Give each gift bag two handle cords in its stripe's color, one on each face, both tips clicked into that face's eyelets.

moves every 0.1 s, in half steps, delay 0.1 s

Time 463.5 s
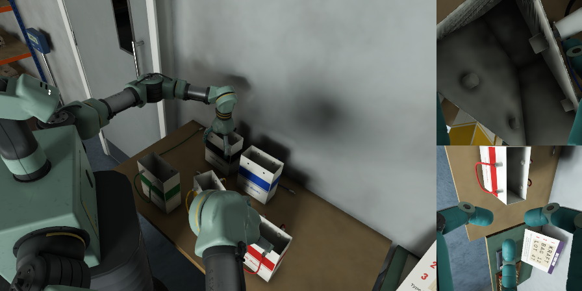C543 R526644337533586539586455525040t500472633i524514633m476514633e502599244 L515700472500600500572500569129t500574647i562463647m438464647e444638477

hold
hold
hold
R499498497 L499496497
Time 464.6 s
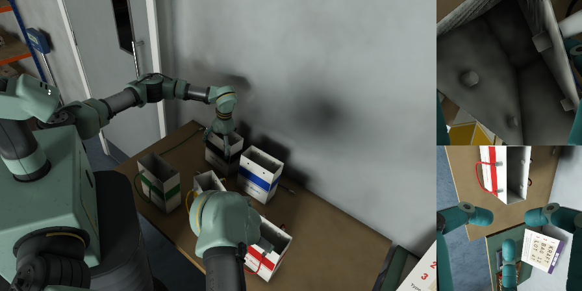C543 R526644337533586539586455525040t500472633i524514633m476514633e502600244 L515699472500600500572500569130t500573647i563463647m437464647e445637477

L496462499
L496426499
L496398499t500495500i497502500m504502500
L499380497t500488500i490506500m511506500e509436495
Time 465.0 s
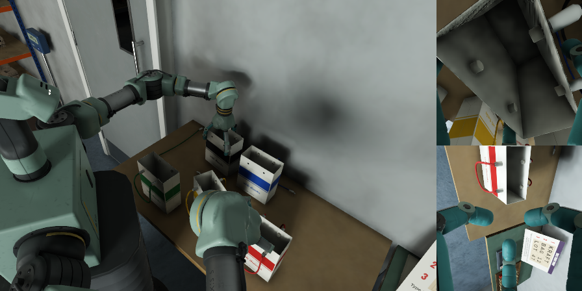C543 R526644337533586539586455525040t500472633i524514633m476514633e502600244 L515692472500600500572500569129t500573647i563463647m438464647e444635477

Re500494504 L497382497500504500500i490506500e509440493
L493410495500512500500t500492500i490506500m510506500
L490440494500520500500t500495500i490506500m510506500
L484472491500530500500t500496500i490506500m511506500
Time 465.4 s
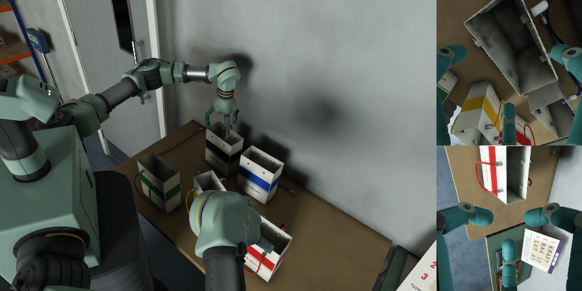C543 R526644337533586539586455525040t500472633i524514633m476514633e501599244 L515674471500600500575500566103t500560647i552470647m449471647e445624477

L482490491500536500500t500495500i490506500m510506500
L480496490500540500500t500493500i490506498m510506496
L481498488500542500500t500491500i490506494m510506492
L480498485500542500500t500491500i490506490m511506488
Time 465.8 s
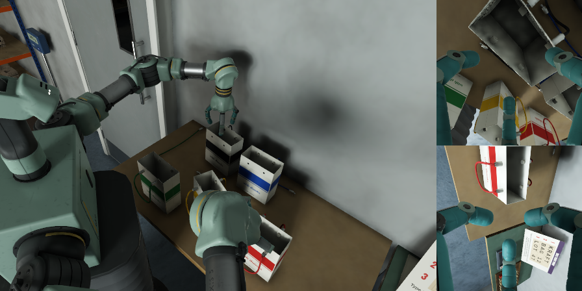C543 R526644337533586539586455526040t500472633i524514633m476514633e501599244 L512672470500600500587500549079t500553647i539477646m463478644e442621478

L480496485500544500500t500490498i489506488m510506490
L479496487500542500500t500488492i490506492m510506494
L481496488500542500500t500488489i490506496m509505498
L481498488500542500500t500488489i492505499m505503499
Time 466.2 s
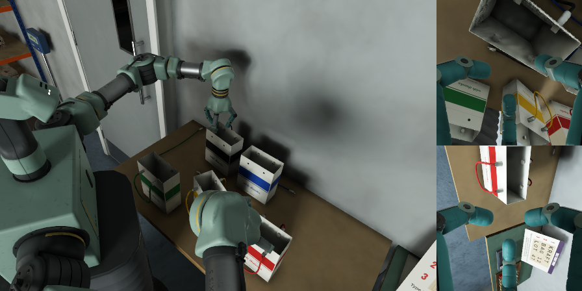C543 R526644337533586539586455525040t500472633i524514633m476514633e501599244 L509672468500600500597500525049t500539642i526485634m475486633e440620480

L481498488500544500500t500490493m505503499
L479498487500544500500t500492497i496502500
L479498487500542500500t500494499
L479498487500542500500t500495499i499500499
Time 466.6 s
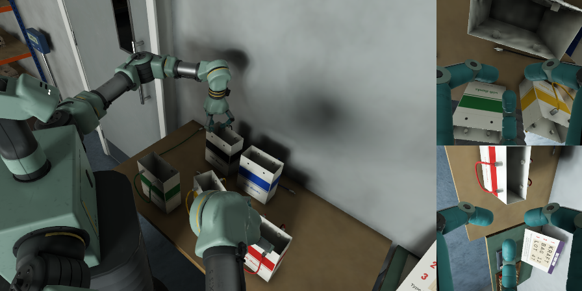C543 R526644337533586539586455525040t500472633i524514633m476514633e501599244 L506672466500600501600500499031t500527633i519489633m481489632e438619481

L479496487500542500500t500496499
L481496488500544500500t500496499i498501498m501501499
L481496488500542500500t500495499i495503498m504502498
L481498488497542501500t500500501i499501500m501501500
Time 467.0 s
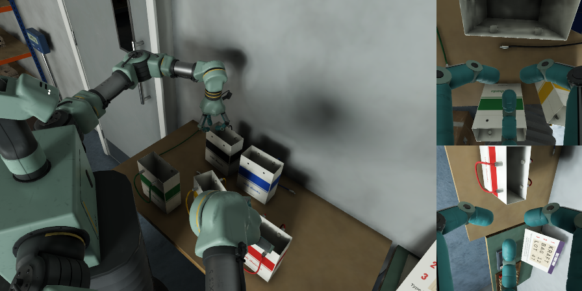C543 R526644337533586539586455525040t500472633i524514633m476514633e501599244 L503672464500600501596500474026t500521632i517490632m482490632e435618482

L479498487497542501500t500501501i502499501m499499501
L479498487500544500500t500501501
L479498487500544500500
L482498486500542500500
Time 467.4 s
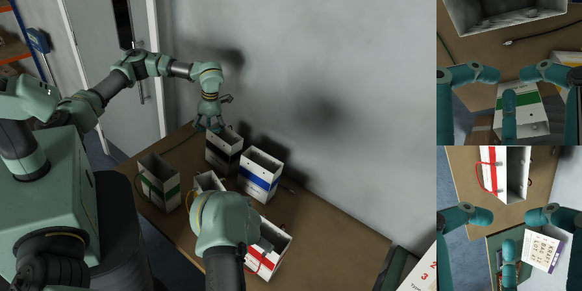C543 R526644337533586539586455525040t500472633i524514633m476514633e501599244 L500672462500600500586500450026t500521633i518490632m482490632e433618483

L482498486500542500500
L482498486500542500500
L479498487500542500500
L479498487500542500500
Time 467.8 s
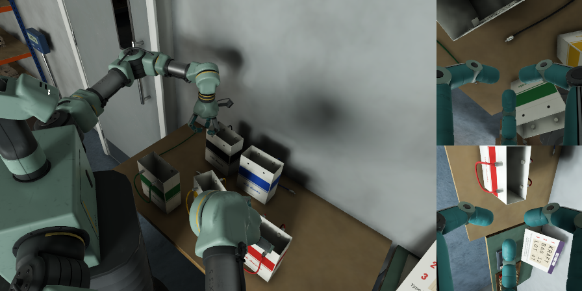C543 R526644337533586539586455525040t500472633i524514633m476514633e501599244 L497672460500600500571500429026t500521633i518489632m482489632e431617483

L479504487500542500500
L481522488500542500500
L481548488500542500500
L483582489500536500500
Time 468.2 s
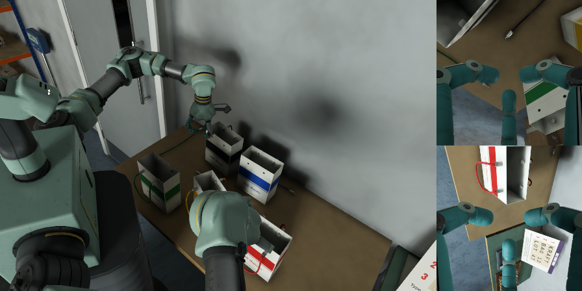C543 R526644337533586539586455525040t500472633i524514633m476514633e501599244 L494674458500600500551500414026t500521633i518489632m482489632e429616484

L486612492500530500500
L490634494498520499500
L493642497498512499500
L494638498
